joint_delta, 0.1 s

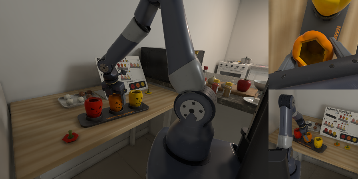R joints 12 30 103 -28 48 -79, 426 -159 934, -3 -35 -94, -100 8 0, 81. Torso joints 508. Base. Camera 117 431 1237, 32 -89 -33, -93 -35 5

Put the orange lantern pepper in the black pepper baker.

R500506502496493505490 B500500500
